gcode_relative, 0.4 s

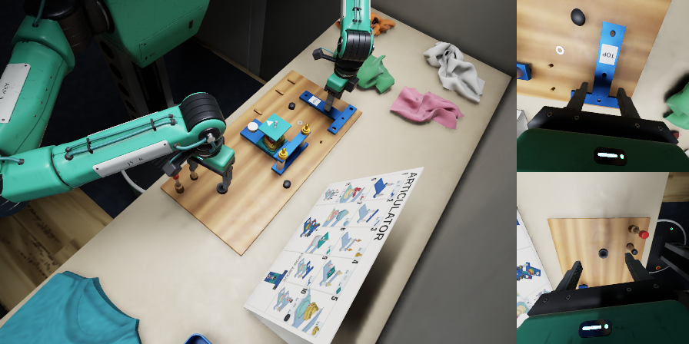R 523 -249 951, 1 0 -100, -98 -17 -1, 83. L 596 234 872, 1 0 -100, -1 100 0, 56. Base. Camera 805 -487 1612, -26 42 -87, 77 63 7

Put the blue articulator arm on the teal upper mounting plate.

T1 G91 G1 X-0.1 Y-0.6 Z0.4
T2 G91 G1 X0.0 Y-0.1 Z-6.6
